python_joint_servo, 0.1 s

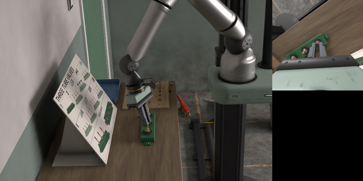R joints 60 37 4 105 15 46 -132, 339 -378 74, 12 23 -97, 89 -45 0, 11. Torso joints 522. Base. Camera 1824 -294 893, -90 -7 -42, -5 100 -6
arm.servo_j([1.055, 0.650, 0.064, 1.836, 0.262, 0.809, -2.299])
arm.gripper.move(0.011)
torso.move(0.522)
base.move(0.000, 0.000, 0.000)

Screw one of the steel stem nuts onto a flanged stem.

arm.servo_j([0.964, 0.616, 0.008, 1.881, 0.193, 0.728, -2.209])
arm.gripper.move(0.000)
